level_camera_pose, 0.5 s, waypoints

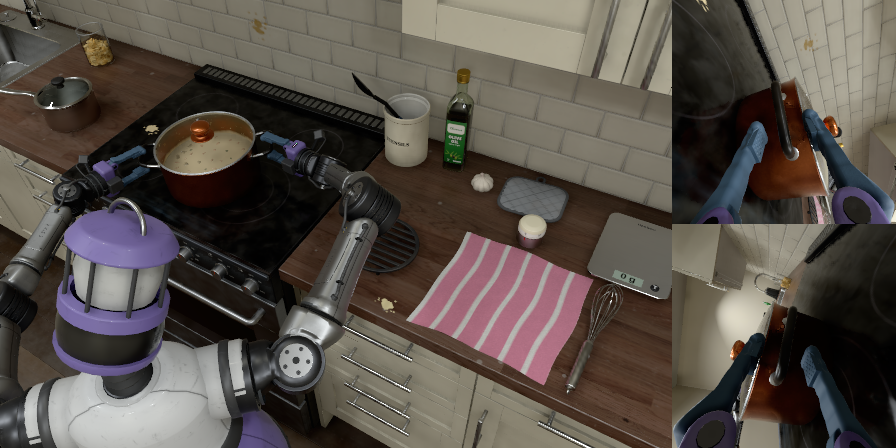R -241 953 1223, -76 8 65, 12 99 2, 47. L -586 953 1195, 64 9 76, 13 -99 1, 45. Camera 1056, -5 72 70, 100 7 0
R440738556424508565512599502047 L354738549564509576513401501045

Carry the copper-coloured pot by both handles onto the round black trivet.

R440738556424509565512599501000 L354738549564509576513401501000
